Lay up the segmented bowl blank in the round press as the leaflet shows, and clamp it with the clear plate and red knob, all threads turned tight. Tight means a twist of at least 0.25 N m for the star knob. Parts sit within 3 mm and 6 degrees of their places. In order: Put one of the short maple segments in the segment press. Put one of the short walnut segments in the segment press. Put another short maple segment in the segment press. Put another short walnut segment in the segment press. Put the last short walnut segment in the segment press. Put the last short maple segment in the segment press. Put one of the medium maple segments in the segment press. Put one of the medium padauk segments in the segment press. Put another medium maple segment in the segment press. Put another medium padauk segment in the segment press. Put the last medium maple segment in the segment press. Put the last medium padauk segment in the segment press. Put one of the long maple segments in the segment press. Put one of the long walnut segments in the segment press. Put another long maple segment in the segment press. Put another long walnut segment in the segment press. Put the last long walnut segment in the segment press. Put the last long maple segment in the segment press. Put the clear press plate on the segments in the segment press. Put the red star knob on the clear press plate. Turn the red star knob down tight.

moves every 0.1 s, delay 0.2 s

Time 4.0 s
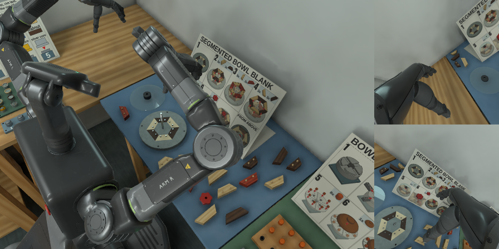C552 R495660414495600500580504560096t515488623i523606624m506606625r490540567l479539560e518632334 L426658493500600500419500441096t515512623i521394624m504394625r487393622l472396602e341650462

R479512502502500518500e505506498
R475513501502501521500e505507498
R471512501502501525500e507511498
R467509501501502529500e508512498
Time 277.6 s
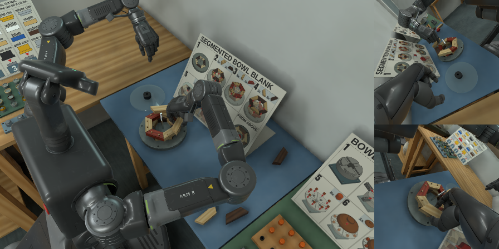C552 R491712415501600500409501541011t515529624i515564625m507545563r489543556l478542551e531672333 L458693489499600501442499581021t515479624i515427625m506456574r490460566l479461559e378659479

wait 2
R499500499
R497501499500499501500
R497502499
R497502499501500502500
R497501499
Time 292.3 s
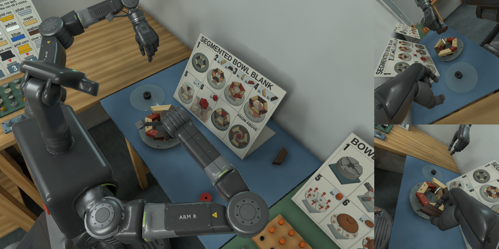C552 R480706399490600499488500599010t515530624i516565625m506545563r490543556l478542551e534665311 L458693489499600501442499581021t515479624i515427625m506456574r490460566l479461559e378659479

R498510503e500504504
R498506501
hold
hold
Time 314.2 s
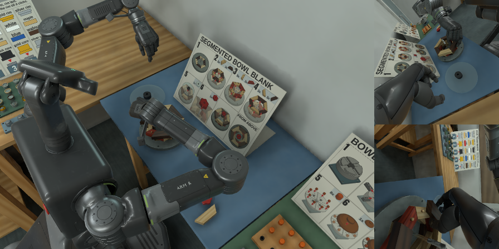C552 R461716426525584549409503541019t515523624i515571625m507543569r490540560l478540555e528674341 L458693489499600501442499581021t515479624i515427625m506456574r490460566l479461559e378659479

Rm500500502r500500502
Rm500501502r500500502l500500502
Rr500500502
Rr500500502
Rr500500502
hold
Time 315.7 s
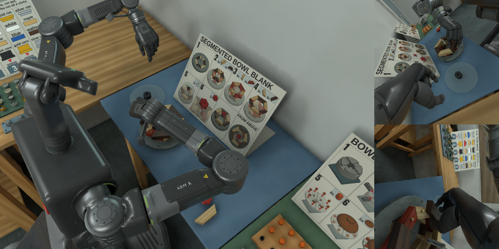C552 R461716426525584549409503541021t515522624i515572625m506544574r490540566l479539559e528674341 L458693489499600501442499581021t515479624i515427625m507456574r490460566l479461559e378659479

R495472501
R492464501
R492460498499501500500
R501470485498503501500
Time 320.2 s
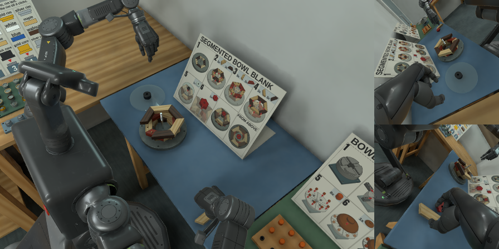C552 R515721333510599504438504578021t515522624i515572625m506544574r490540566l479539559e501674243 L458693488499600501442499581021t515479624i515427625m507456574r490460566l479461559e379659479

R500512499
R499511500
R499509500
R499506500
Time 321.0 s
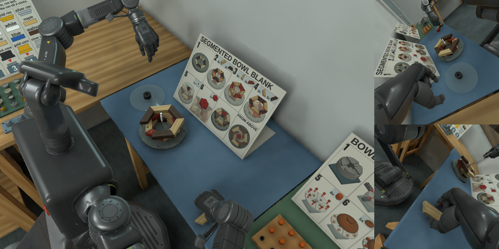C552 R516729333510599504438503578021t515522624i515572625m506544574r490540566l479539559e501674243 L458693488499600501442499581021t515479624i515427625m507456574r490460566l479461559e379659479

Rt500505500i500495500
hold
Ri500495500
Rt500504500i500495500
Ri500495500
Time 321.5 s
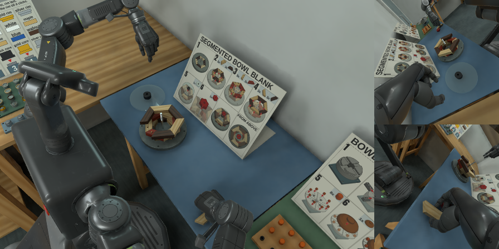C552 R516729333510599504438503578016t515525624i515569626m506544574r490540566l479539559e501674243 L458693488499600501442499581021t515479624i515427625m506456574r490460566l479461559e379659479

Rt500504500i500494500
Rt500504499i500494498m500500499
Rt501510497i502489496m500500497r500500497l500500498
Rt501516495i502485494l501500497
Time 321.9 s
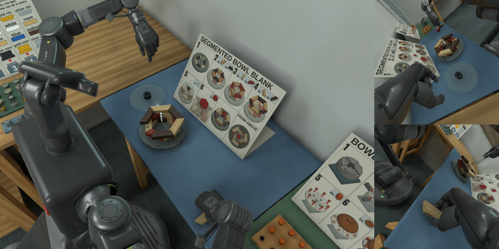C552 R516729333510599504438503578012t515527624i515566626m506544574r490540566l479539559e501674243 L458693488499600501442499581021t515479624i515427625m507456574r490460566l479461559e379659479

Ri502486496m500500497r500500497
Rm500500497r500500497l501501497
R499496500m500500497
R499490500i502485495m500500497r500500497l500500498
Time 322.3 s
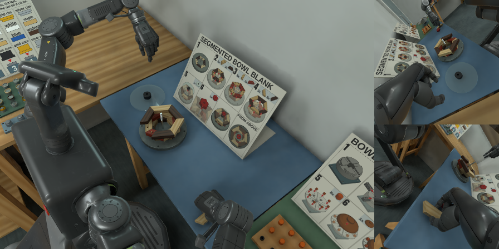C552 R516729333510599504438503578010t515528624i515564625m506544571r490540563l479539557e501674243 L458693488499600501442499581021t515479624i515427625m506456574r490460566l479461559e379659479

R500481500m500500497r500501497l500500498
R500474501
R497470505500497500500m500500497r500501497l500501498
R490470513500492500500
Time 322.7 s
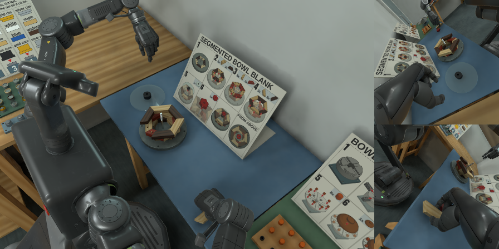C552 R516725333510599504438503578010t515529624i515564625m506544568r490540560l479540554e501674243 L458693488499600501442499581021t515479624i515427625m507456574r490460566l479461559e379659479

R485475519500488500500m500500497r500501498l500501498
R482484523500486500500e527499523
R481491524500485500500
R481494525500484500500m500501499r500501499l500501500
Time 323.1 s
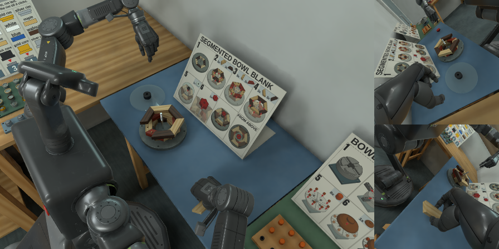C552 R512713338510599506430503572010t515529624i515564625m506544564r490541557l478541552e506674247 L458693488499600501442499581021t515479624i515427625m506456574r490460566l479461559e379659479

R481496524500484500500e527499532
R481494525500484500500
R480493525501484500500
R480492524501484500500
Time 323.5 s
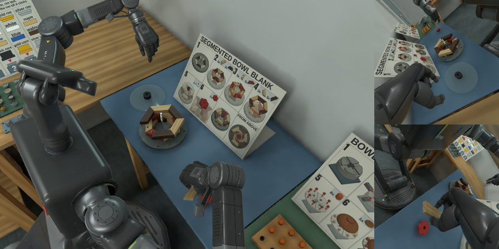C552 R504711348509599507416503554011t515529624i515564625m506545563r490543556l478542551e518674259 L458693488499600501442499581021t515479624i515427625m506456574r490460566l479461559e379658479

R480492524500484500500
R480493525500484500500
R479493525501484500500e517495544
R480493525501484500500
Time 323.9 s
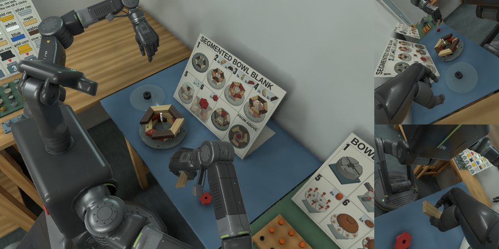C552 R496708359507599509406504533011t515529624i515564625m506545562r490543556l478542551e527673275 L458693488499600501442499581021t515479624i515427625m507456574r490460566l479461559e379658479

R480493525501484500500
R479493525501484500500
R479494524501484500500
R480494524500484500500e502494547
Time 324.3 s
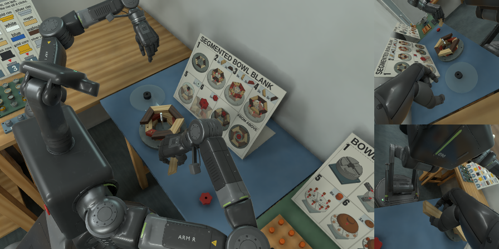C552 R487705370504599511401503510011t515529624i515564625m506545562r490543556l478542551e533671295 L458693489499600501442499581021t515479624i515427625m506456574r490460566l479461559e379659479

R480494525500484500500
R480493524501484500500
R481493524501485500500
R482493524501485500500
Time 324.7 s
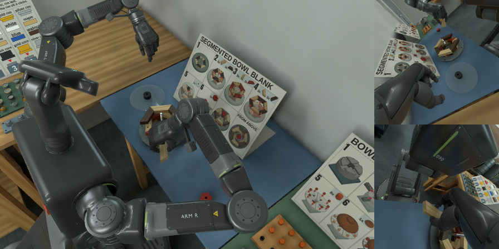C552 R480703380502599512401503489011t515529624i515564625m506545562r490543556l478542551e534669315 L458693489499600501442499581021t515479624i515427625m507456574r490460566l479461559e378659479

R481495526501484500500e488494546
R479499528501484500500
R479503531501486499500
R479507533500488500500
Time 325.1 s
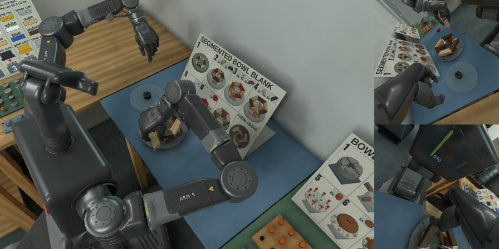C552 R470701392499599513407503464011t515529624i515564625m506545562r490543556l478542551e531668334 L458693489499600501442499581021t515479624i515427625m507456574r490460566l479461559e378659479

R483511530500490500500e480503538
R487514524501493500500
R494515516501496499500
R500515508501498500500
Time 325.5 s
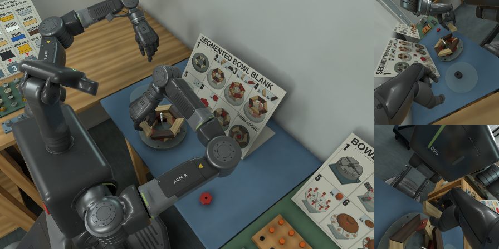C552 R462703404496599512414503449011t515529624i515564625m506545562r490543556l478542551e522669352 L458693489499600501442499581021t515479624i515427625m506456574r490460566l479461559e378659479

R503512504
R503508501
R501503500
hold
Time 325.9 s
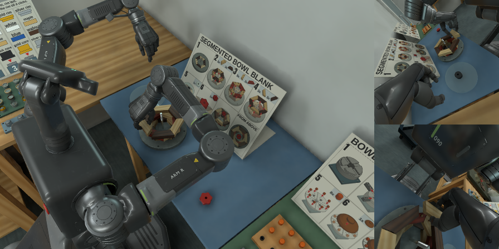C552 R461710411496599513417504444011t515529624i515564625m506545562r490543556l478542551e519672356 L458693489499600501442499581021t515479624i515427625m507456574r490460566l479461559e378659479

hold
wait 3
R500499498
R501499497
hold
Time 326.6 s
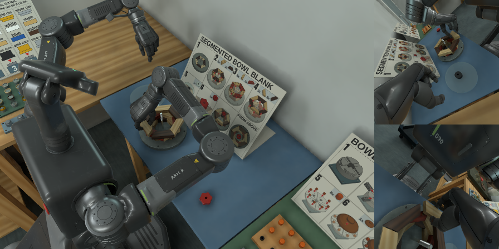C552 R461711411496599513417504444011t515529624i515564625m506545562r490543556l478542551e519673357 L458693489499600501442499581021t515479624i515427625m507456574r490460566l479461559e378659479

hold
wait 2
R500500499499500500500
R501502500499499500500
R502503500499499500500
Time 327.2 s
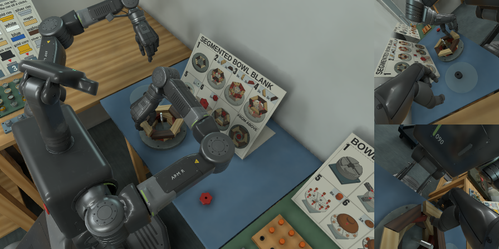C552 R461711411496599513417504444011t515529624i515564625m506545562r490543556l478542551e520673356 L458693489499600501442499581021t515479624i515427625m506456574r490460566l479461559e378659479

R502503500499499500500
R502503499
R502502499499500501500
R502501499
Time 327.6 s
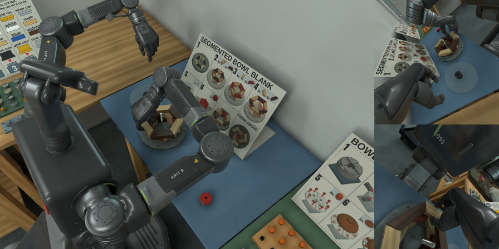C552 R462713411496599511418503443011t515529624i515564625m506545562r490543556l478542551e519674357 L458693489499600501442499581021t515479624i515427625m507456574r490460566l479461559e378659479

R501501499
R500501499
hold
R499501499
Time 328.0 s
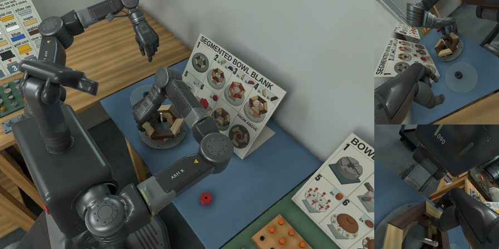C552 R463714411495599510418501443011t515529624i515564625m506545562r490543556l478542551e519675357 L458693489499600501442499581021t515479624i515427625m507456574r490460566l479461559e378659479

R499502499
R500502499
R500501499
R500501499
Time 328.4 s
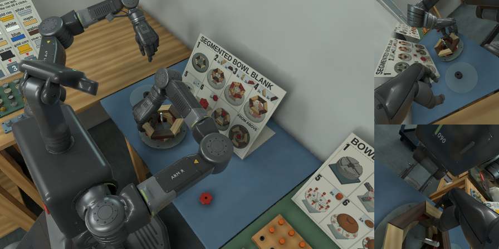C552 R462715412495599510418502443011t515529624i515564625m506545562r490543556l478542551e519675357 L458693489499600501442499581021t515479624i515427625m506456574r490460566l479461559e378659479

R500501499
R500501499
hold
hold
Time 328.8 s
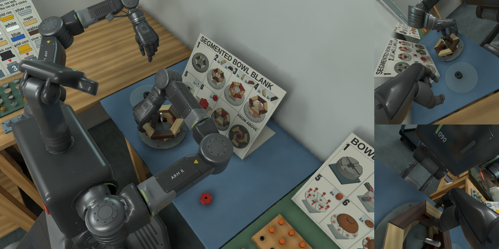C552 R463716412495599510418502443011t515529624i515564625m506545562r490543556l478542551e519676357 L458693489499600501442499581021t515479624i515427625m506456574r490460566l479461559e378659479

Rt500508498i501493498
Rt500499500i500499500
Ri500501500
Rt500498500i500501500
Rt500498500i500502500
Rt500497500i500502500
Rt500497500i500503500
Ri500503500m500499504r500498502l500499501
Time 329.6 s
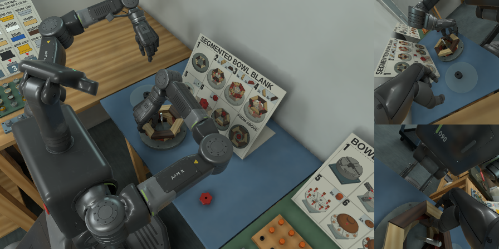C552 R463716412495599510418502443015t515526624i515567625m506545562r490543556l478542551e519676357 L458693489499600501442499581021t515479624i515427625m507456574r490460566l479461559e378659479

Ri500503500m500499506r500498506l501498505
Rm500500506r500500505l500499503
Rt500499500m500500506r500499503l501499505
Rm500500502r500500502l500499504
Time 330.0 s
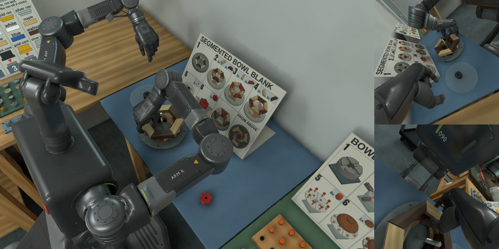C552 R463716412495599510418502443019t514523624i515571625m506544567r490541560l478540554e519676357 L458693489499600501442499581021t515479624i515427625m506456574r490460566l479461559e378659479

Rm500500502
Rm500500502r500500502l500499502
Rr500500502
Rm500500502r500500502 Lt500501500i500499501m500500501
Rm500500502r500500502 Lt500508502i501490502m499499512
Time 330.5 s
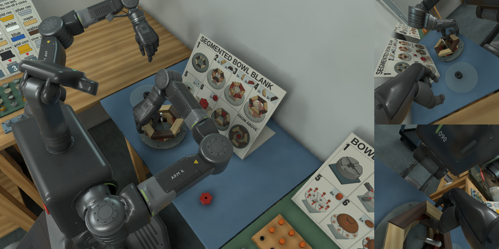C552 R463716412495599510418502443020t514523624i515571625m507544572r490541564l478539559e519676357 L458693489499600501442499581021t515479624i515427625m507456574r490460566l479461559e378659479

Lt500520501i504479501m498487533
Lt500528499i504476499m498458546
Rr500500501 Lt500525497i506478497m500446537
Li505487498m502453516
Lm502474502
